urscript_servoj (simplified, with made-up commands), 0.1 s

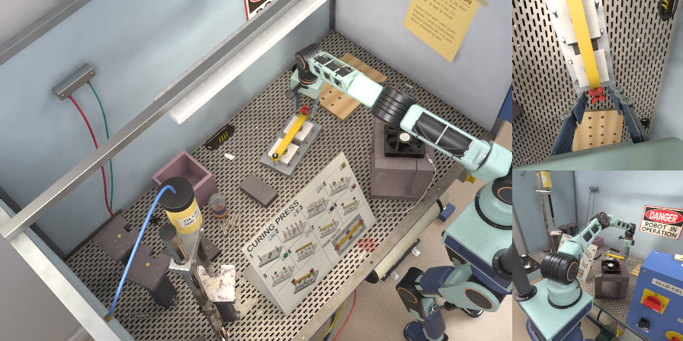R joints -18 71 -38 48 39 65 63, 732 41 107, 9 0 -100, 96 27 9, 52. Torso joints 375. Base. Camera -115 907 1746, 42 -30 -86, -70 -71 -9
servoj([-0.3081, 1.2432, -0.6575, 0.8384, 0.6841, 1.1293, 1.0932])
rq_move(159)
set_torso([0.375])
set_base([0.000, 0.000, 0.0000])

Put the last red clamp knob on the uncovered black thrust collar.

servoj([-0.3093, 1.2304, -0.6597, 0.8403, 0.6797, 1.1400, 1.0942])
